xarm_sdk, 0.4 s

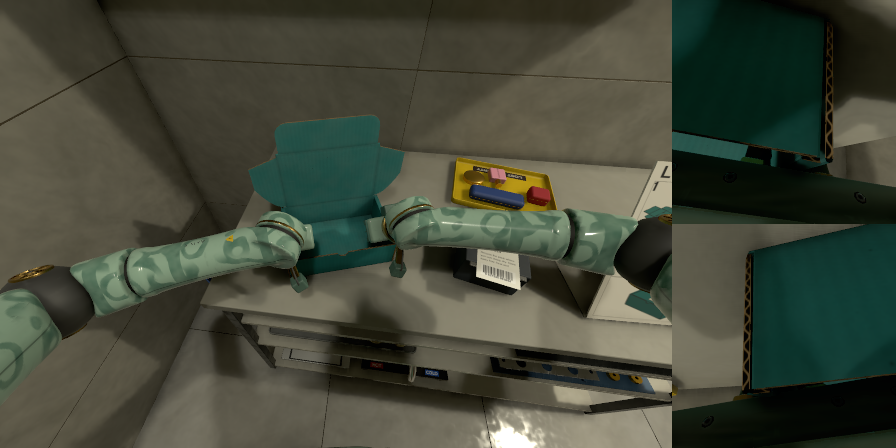R 602 -126 25, 61 5 -79, -16 99 -6, 18. L 571 96 27, 60 8 -80, -14 99 0, 18. Base. Head -2 50. Camera 206 -2 514, 65 -2 -76, -3 -100 0
right.set_servo_cartesian([602.2, -126.4, 25.4, -175.7, 37.4, -168.2])
right.set_gripper_position(140)
left.set_servo_cartesian([571.4, 96.4, 26.8, -179.7, 37.2, -171.5])
left.set_gripper_position(141)
base.move(0.0, 0.0, 0.0)
head.move(-1.8, 50.0)

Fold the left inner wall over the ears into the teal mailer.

right.set_servo_cartesian([606.9, -128.1, 11.3, -174.1, 38.1, -167.8])
left.set_servo_cartesian([572.5, 96.3, 22.9, -179.9, 37.7, -171.6])
